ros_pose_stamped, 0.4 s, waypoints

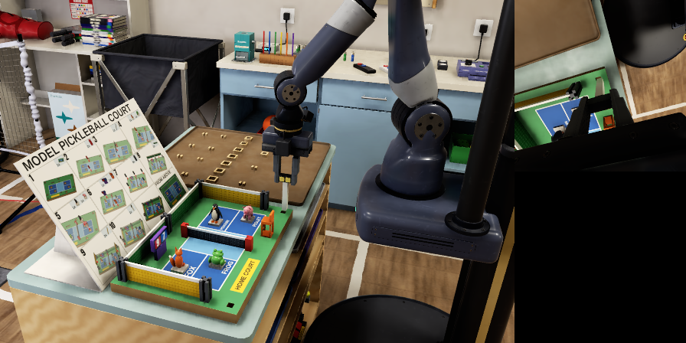R 350 95 121, 0 0 -100, -100 4 0, 31. Base. Camera 120 1118 656, 25 -86 -44, -96 -29 1
pose: {position: {x: 0.3499, y: 0.0953, z: 0.1211}, orientation: {x: -0.694, y: 0.720, z: 0.001, w: 0.002}}
gripper: {position: 0.0307}
base: {forward: 0.0000, left: 0.0000, turn_left: 0.000}

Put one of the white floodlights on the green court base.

pose: {position: {x: 0.3520, y: 0.0946, z: 0.1193}, orientation: {x: -0.694, y: 0.720, z: 0.001, w: 0.002}}
gripper: {position: 0.0000}
